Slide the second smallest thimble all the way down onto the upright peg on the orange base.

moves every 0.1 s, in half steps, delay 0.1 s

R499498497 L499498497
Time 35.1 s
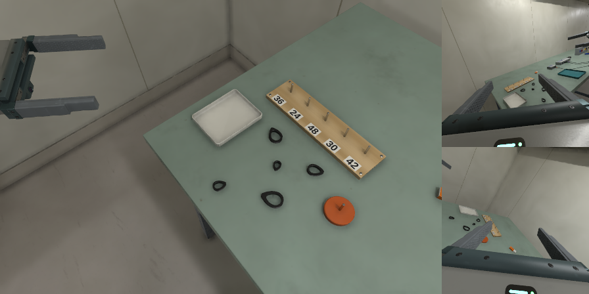C558 R562586242514507599590457490128e527650132 L443597346599507510510504401128e347643277

L511504489
L531514478499500502500
L555532460498498510500
L576548447497496518487
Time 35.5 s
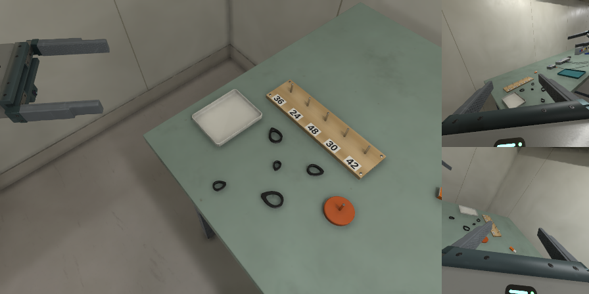C558 R562586242514507599590457490128e527650132 L447600343599509511510503401128e348644276

L588562432494494526500e517514490
L593574425492494531460e528514494
L593584425492492536500e539514501
L590590427491492539472e551514508
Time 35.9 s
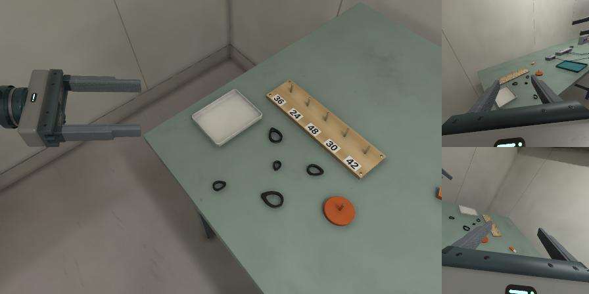C558 R562586242514507599590457490128e527650132 L463612331595527514514502401087e352647274

L588598432490492541500e575522500
L583604439491492539482e623544474
L577604449492492536500e657558443
L568600461494494530500e665558422
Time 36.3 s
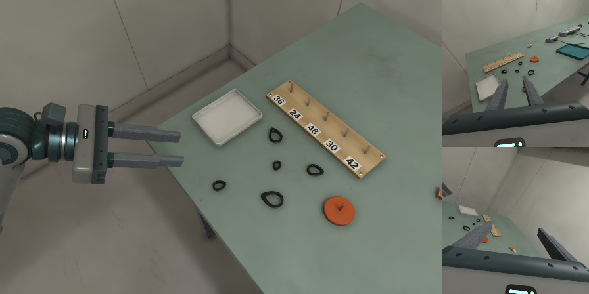C558 R562586242514507599590457490128e527650132 L478630320586548516518500402041e370654269

L555584475495496524500e643540424
L538566485496498516500e609526434
L524544495498498510500e570512455
L512526498e536506476
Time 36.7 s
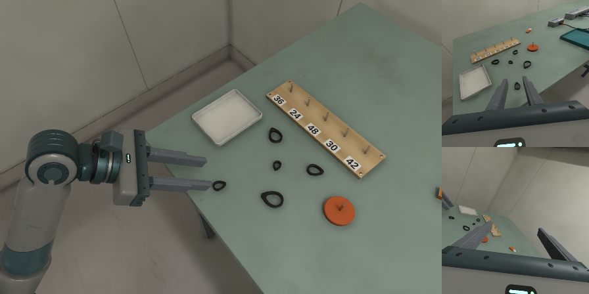C558 R562586242514507599590457490128e528650132 L486643316580558516520500402041e390660257

L504514500e515502491
hold
hold
hold
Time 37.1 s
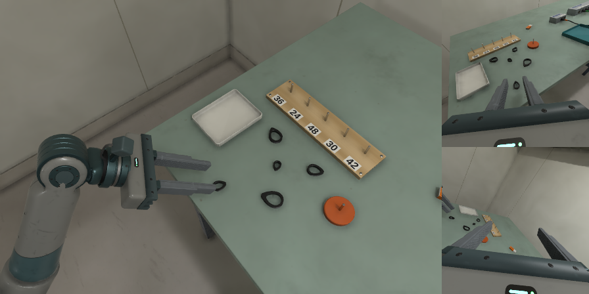C558 R562586242514507599590457490128e527650132 L487645316579559517520500402041e391660256

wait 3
L496496500
hold
hold
L498498499
hold
hold
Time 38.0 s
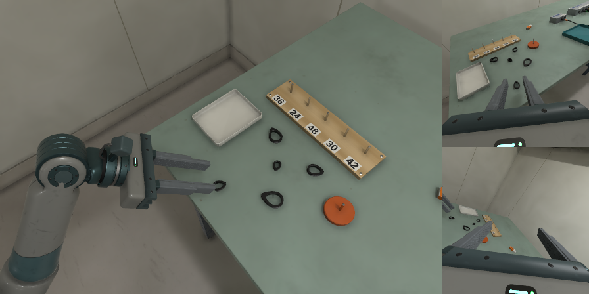C558 R562586242514507599590457490128e528650132 L487645317579559517521500402041e391660256

L510518502
L522538505
L527550507498500499500
L524548505
L516538502
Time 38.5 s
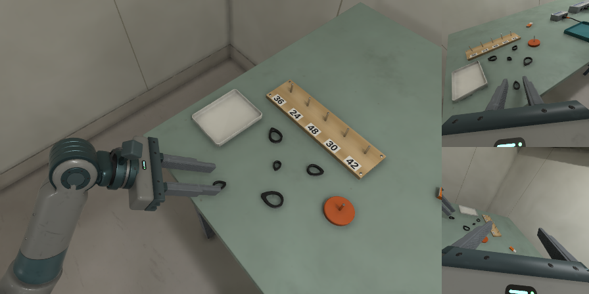C558 R562586242514507599590457490128e527650132 L490651318579559516520500402041e393661253

L508526501
hold
hold
hold
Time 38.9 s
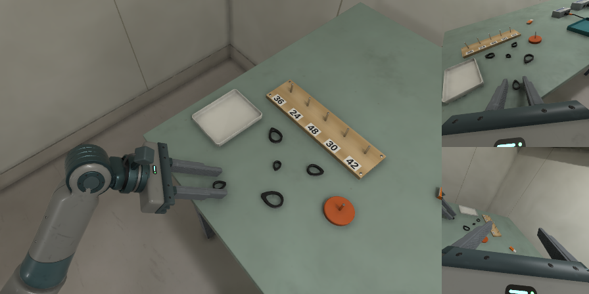C558 R562586242514507599590457490128e527650132 L492655318579559516520500402041e393661252

hold
L498498499500500500460
hold
hold
hold
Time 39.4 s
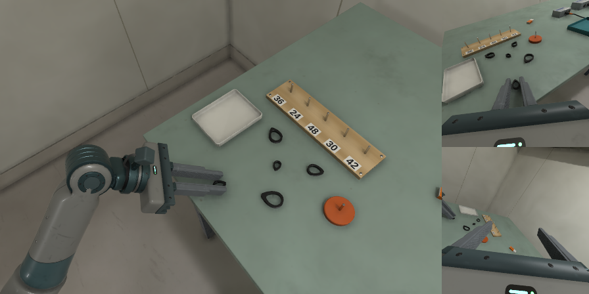C558 R562586242514507599590457490128e528650132 L492656318579559516520500402021e393661252

L498496499
L501482498
L508462497
L527442492500502500500
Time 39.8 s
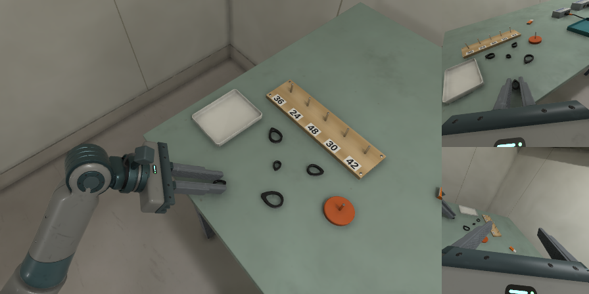C558 R562586242514507599590457490128e528650132 L493653318579559516521499402021e394661253

L548430487500504500500
L577434480500508500500
L601442474500510500500
L616458469501512498500e589468525
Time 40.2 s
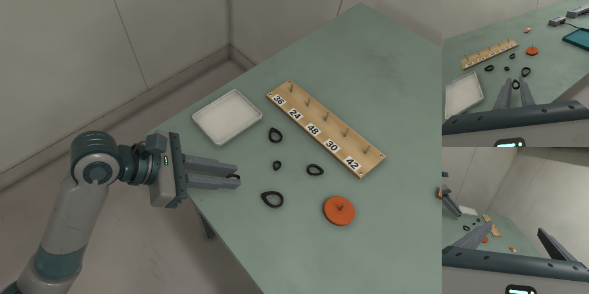C558 R562586242514507599590457490128e527650132 L502644315580559514518499402021e402658257

L623468468501514498500e587466520
L624480466503514499500e583466514
L626486465501514498500e585464509
L626494467500514500500
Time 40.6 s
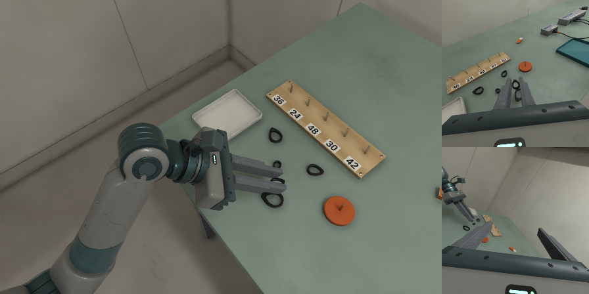C558 R562586242514507599590457490128e527650132 L526639309581559507509500400021e421651261

L624500466500512500500
L612506470501510498500
L597510474503508499500
L570512483
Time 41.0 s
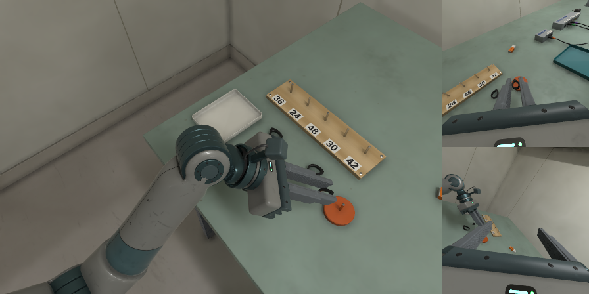C558 R562586242514507599590457490128e527650132 L547639303581559501502500400021e434645260

L546514488
L524512495
L510510497
hold
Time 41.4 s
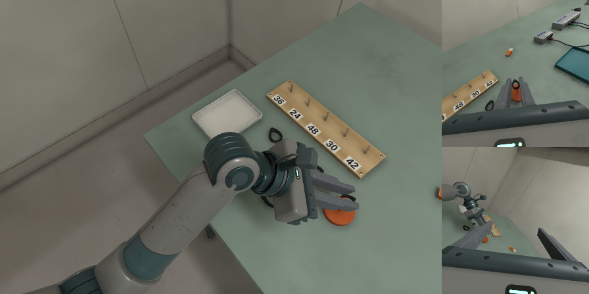C558 R562586242514507599590457490128e527650132 L553642302581559501501501400021e438643259

L498502499
L498500499
hold
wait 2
L496504500498500499500
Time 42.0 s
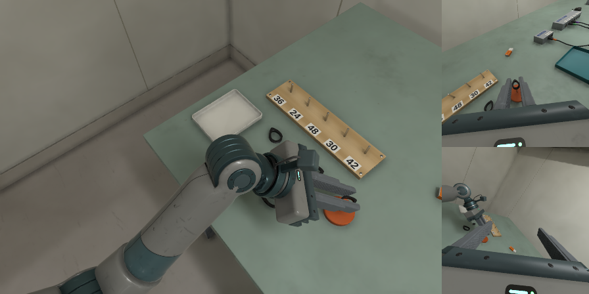C558 R562586242514507599590457490128e527650132 L554642302581559501501501400021e438643258

L496510500
L496520500
L496524500e489506500
L496528500e489508500
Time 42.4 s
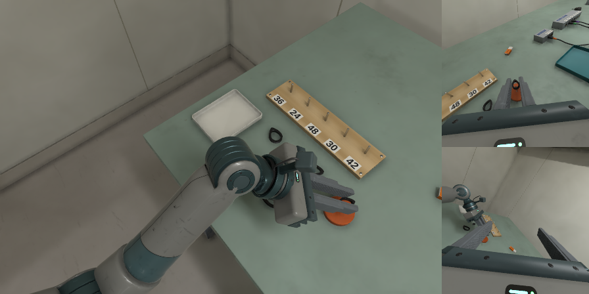C558 R562586242514507599590457490128e527650132 L553646302581559500501500400021e436644258

L496530498e490508498
L498530499
L498526499
L498518499
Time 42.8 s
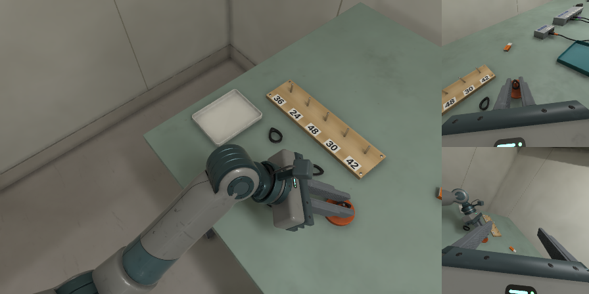C558 R562586242514507599590457490128e528650132 L553651302581558501501500400021e435646257

L496510498
hold
L498500499
hold
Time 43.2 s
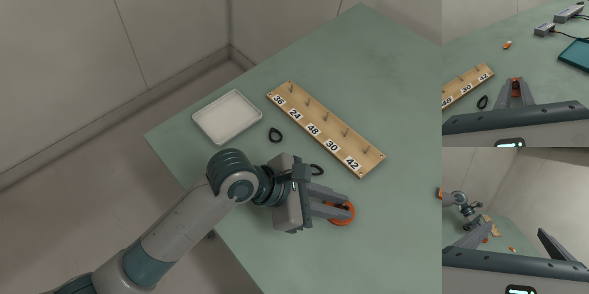C558 R562586242514507599590457490128e528650132 L553653302581558501501500400021e434646256

hold
L497498501500500500522
hold
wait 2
L494488500
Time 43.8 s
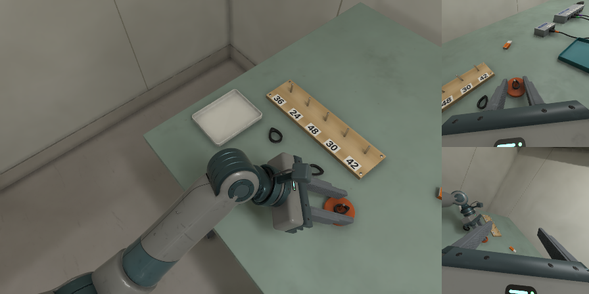C558 R562586242514507599590457490128e528650132 L553653302581559501501500400043e434646257

L487472499
L477450499500500500511
L464432498
L451420499500500500540
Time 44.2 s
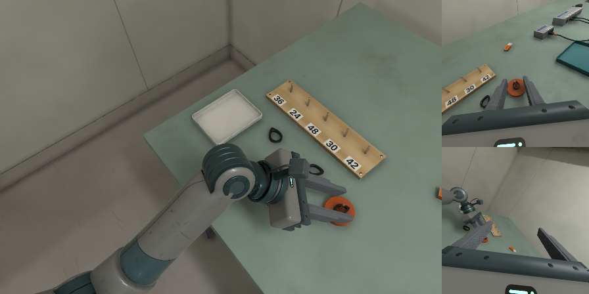C558 R562586242514507599590457490128e528650132 L550646302581558501501500400054e434646257

L440416499500500500534e488494525
L435418500498500499532e486494529
L434424499
L441436497500502500514
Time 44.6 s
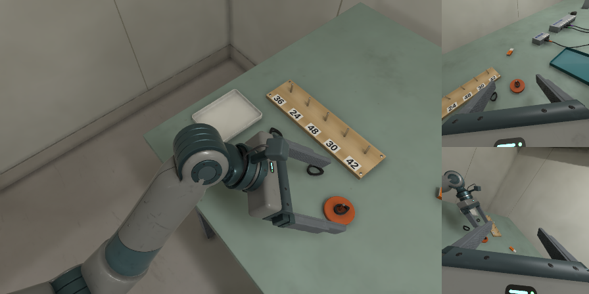C558 R562586242514507599590457490128e527650132 L540632302581558501501499400114e432645261

L451450498
L467466497
L481482499
hold
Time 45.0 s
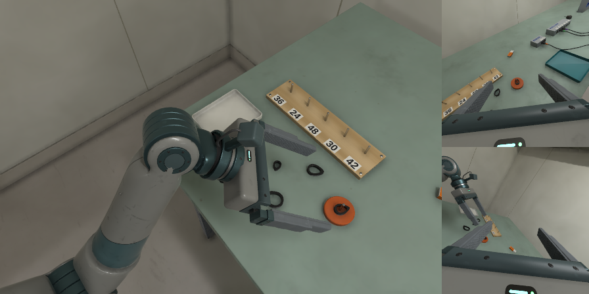C558 R562586242514507599590457490128e527650132 L534625302581558501501500400128e431645264

hold
hold
hold
hold
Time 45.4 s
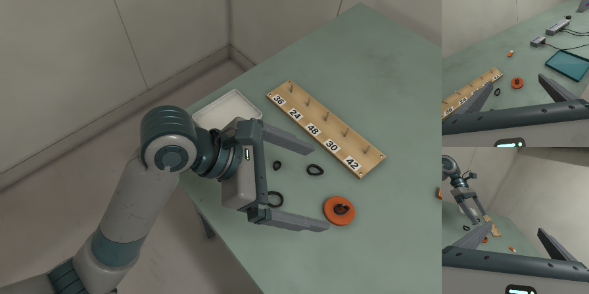C558 R562586242514507599590457490128e527650132 L533625302581558500501500400128e431645264

hold
hold
hold
hold
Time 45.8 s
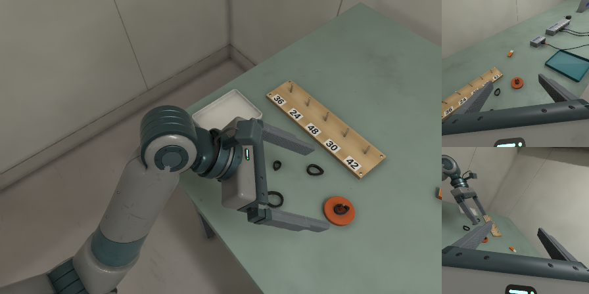C558 R562586242514507599590457490128e527650132 L533625302581558500500500400128e431645264

done
